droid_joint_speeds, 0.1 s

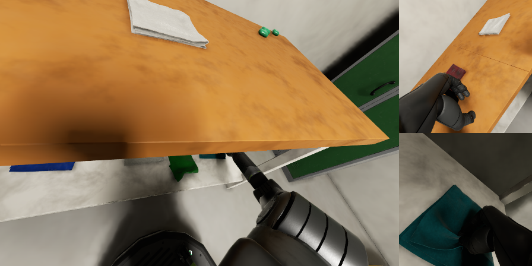R joints 12 43 14 59 58 -24 -6, 395 -653 248, 0 -1 -100, 85 -52 0, 0, tips 15 41 124, 22 50 126, 7 50 126, -12 47 122, -28 49 109. L joints 139 34 -39 78 93 -116 5, 559 200 1011, 0 1 -100, -67 74 1, 32, tips 15 -23 124, 21 -70 125, 4 -70 125, -12 -71 122, -27 -73 109. Torso joints 10. Head -45 33. Camera 306 -64 1011, 24 -59 -77, -61 -71 35

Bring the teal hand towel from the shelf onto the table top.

[0.00, 0.00, 0.00, 0.00, 0.00, 0.00, 0.00, 1.00, 0.000, 0.000, 0.000, 0.000, 0.000, 0.000, 0.000, 0.000, 0.000, 0.000, 0.000, 0.000, 0.000, 0.000, 0.000, 0.00, 0.00, 0.00, 0.00, 0.00, 0.00, 0.00, 0.66, 0.000, 0.000, 0.000, 0.000, 0.000, 0.000, 0.000, 0.000, 0.000, 0.000, 0.000, 0.000, 0.000, 0.000, 0.000, 0.000, 0.00, 0.00]
